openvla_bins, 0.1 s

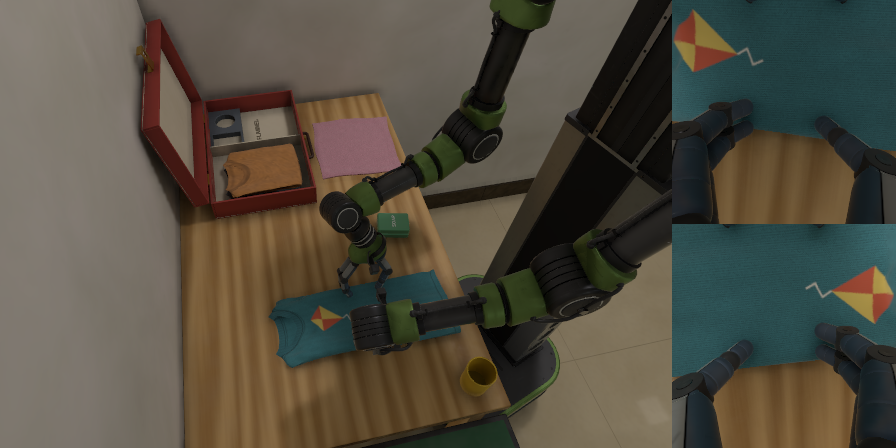R 67 154 1138, -5 83 55, -97 10 -23, 59, tips 0 -39 145, 12 37 146, -12 38 146. L 92 252 1066, -19 32 93, 97 -9 23, 59, tips 0 39 145, 12 -37 146, -12 -37 146. Base. Camera 1050, 1 -60 -80

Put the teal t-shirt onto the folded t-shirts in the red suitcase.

128 130 130 128 128 128 121 128 128 128 128 128 128 128 128 128 128 129 131 128 128 128 120 128 128 128 128 128 128 128 128 128 128 128 128
